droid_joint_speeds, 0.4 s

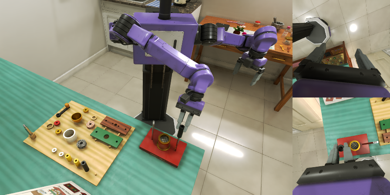R joints 119 -10 57 70 -54 -87 -52, 577 55 1011, 44 -24 -86, -48 -88 0, 19. L joints 134 113 71 137 -15 -159 37, 290 409 1051, 0 0 -100, 87 50 0, 94. Torso joints 759. Base. Camera 978 -98 1553, -72 1 -69, 0 100 2

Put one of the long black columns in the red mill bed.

[-0.23, -0.10, -0.18, -0.04, -0.21, 0.24, 0.07, 1.00, 0.00, 0.00, 0.00, 0.00, 0.00, 0.00, 0.00, 0.00, 0.000, 0.000, 0.000, 0.000]
